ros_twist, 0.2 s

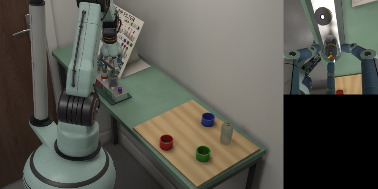R 300 332 982, 0 -1 -100, 75 -66 0, 50, tips 0 -33 147, 30 17 147, -28 17 147. Base. Camera -465 -1045 1991, 45 67 -59, 83 -56 -1

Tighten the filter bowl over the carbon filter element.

twist: {linear: {x: -0.001, y: 0.001, z: -0.015}, angular: {x: 0.00, y: -0.01, z: 2.05}}
gripper: {position: 0.050}
thumb: {thumb_x: 0.000, thumb_y: 0.000, thumb_z: 0.000}
index: {index_x: 0.000, index_y: 0.000, index_z: 0.000}
middle: {middle_x: 0.000, middle_y: 0.000, middle_z: 0.000}
cmd_vel: {linear: {x: 0.000, y: 0.000}, angular: {z: 0.00}}
